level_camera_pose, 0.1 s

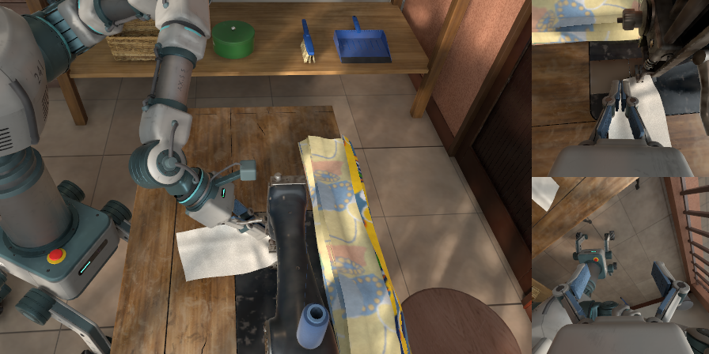R -305 384 215, 0 100 0, -41 0 -91, 96. L 11 619 419, 71 71 -2, -3 0 -100, 1. Camera 1401, 3 75 66, 100 -4 0
R424596304500600500459500409096 L503655355571571498497500400001

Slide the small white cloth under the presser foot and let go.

L508654355570571488483499401000
